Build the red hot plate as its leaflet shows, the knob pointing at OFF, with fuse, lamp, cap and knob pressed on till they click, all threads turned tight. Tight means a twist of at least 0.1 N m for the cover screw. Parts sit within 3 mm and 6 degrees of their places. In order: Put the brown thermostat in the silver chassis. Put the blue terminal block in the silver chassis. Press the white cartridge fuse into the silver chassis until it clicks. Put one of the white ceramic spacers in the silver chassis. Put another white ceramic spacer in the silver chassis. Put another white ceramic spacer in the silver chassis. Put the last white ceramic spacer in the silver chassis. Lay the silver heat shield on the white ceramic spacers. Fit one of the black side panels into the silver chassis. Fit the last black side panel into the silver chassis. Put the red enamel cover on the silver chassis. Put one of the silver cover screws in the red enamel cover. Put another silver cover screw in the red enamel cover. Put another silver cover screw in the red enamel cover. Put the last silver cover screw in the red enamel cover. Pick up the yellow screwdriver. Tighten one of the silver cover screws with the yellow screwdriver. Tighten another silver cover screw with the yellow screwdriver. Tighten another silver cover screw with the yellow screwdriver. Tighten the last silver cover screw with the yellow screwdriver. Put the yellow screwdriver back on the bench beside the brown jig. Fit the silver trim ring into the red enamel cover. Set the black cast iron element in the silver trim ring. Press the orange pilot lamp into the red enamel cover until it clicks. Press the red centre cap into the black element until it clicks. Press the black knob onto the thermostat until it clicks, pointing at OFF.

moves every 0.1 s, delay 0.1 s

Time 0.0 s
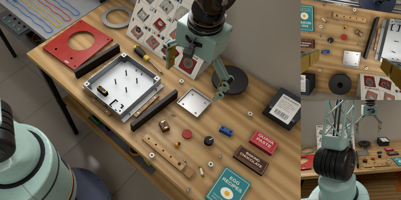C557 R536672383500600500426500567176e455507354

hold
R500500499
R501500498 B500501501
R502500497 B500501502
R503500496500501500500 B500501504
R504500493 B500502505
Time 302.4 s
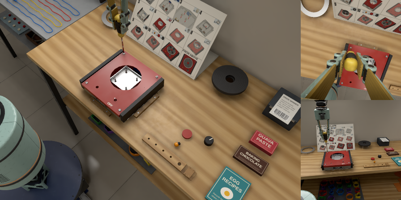C557 R473678458501600500584499446030e392522409

R500500500500461500500
R500499500500461500500
R500500501500461500500
R501500500500461500500
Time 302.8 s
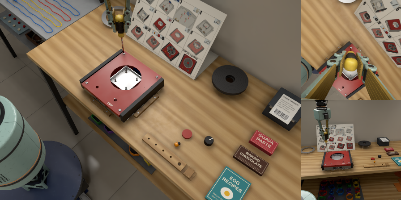C557 R473678458500600500600500504030e393522409

R501500500500460500500
R500500500500461500500
R500500500500461500500
R500499500500461500500
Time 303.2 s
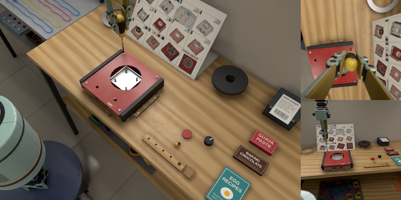C557 R473678458500600500580500560030e393523409

R500499500500460500500
R500500500500461500500
R500500501500461500500
R500500501500461500500
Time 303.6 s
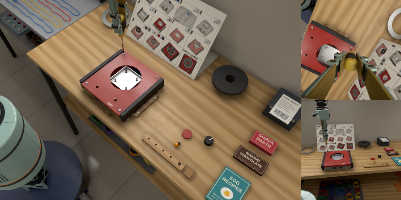C557 R473678458500600500531500595030e393522409

R500500500500461500500
R500500500500461500500
R500500500500461500500
R500500500500461500500
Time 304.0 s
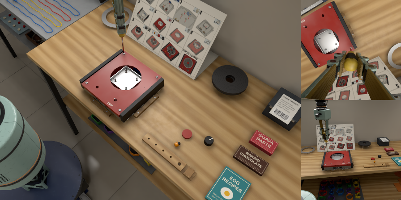C557 R473678458500600500471500596030e393523409

R500500500500461500500
R500499500500461500500
R500499500500460500500
R500500500500460500500
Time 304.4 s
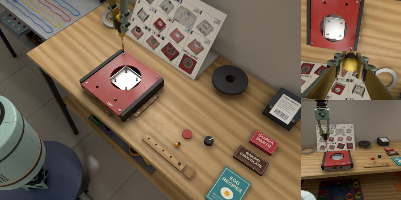C557 R473678458500600500422500562030e393523409

R500500500500461500500
R500500500500461500500
R499499500500461500500
R499500500500461500500
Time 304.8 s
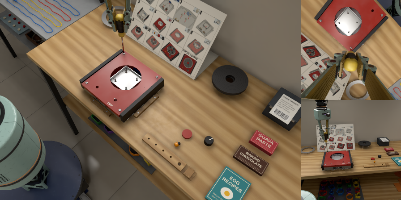C557 R473678458500600500401500513030e393523409

R500500500500461500500
R500500500500461500500
R500500500500461500500
R500500500500465500500
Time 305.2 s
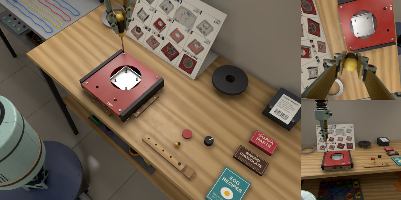C557 R473678458500600500411500455030e393523409

R500503500500479500500
R500506500500497500500
R500505500500518500500
R500502500500533500500
